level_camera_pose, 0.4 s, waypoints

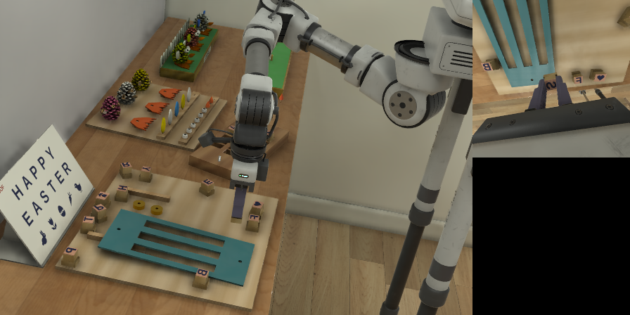R 102 761 1187, -1 100 0, 8 0 100, 20. Base. Camera 1661, 6 48 88, 99 -13 0
R525690547499600500508500600020 B500500500

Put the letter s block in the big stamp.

R528690584500600500469500595010
